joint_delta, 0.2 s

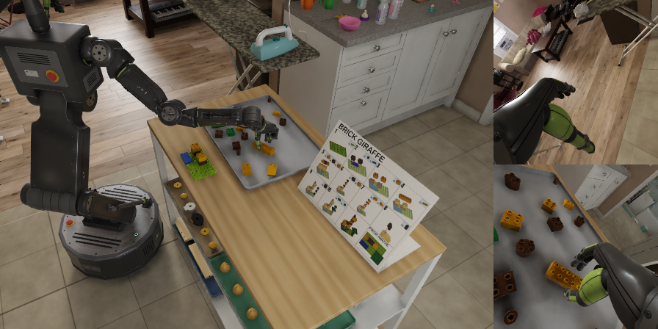R joints -26 50 87 47 60 -76 -60, 72 -803 42, -1 0 -100, 89 -46 -1, 43, tips 15 18 125, 24 76 126, 6 76 126, -10 40 66, -22 39 60. L joints 74 59 -42 122 69 -102 50, 443 258 336, 0 0 -100, -100 0 0, 96, tips 15 12 123, 21 -106 124, 4 -106 125, -13 -107 122, -28 -104 102. Torso joints 441. Base. Camera -1135 -978 1070, 71 14 -69, 20 -98 0

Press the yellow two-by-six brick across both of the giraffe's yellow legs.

R510499493477501516481484t500510500i500489500m500490500r500500500l500500500 B500500500
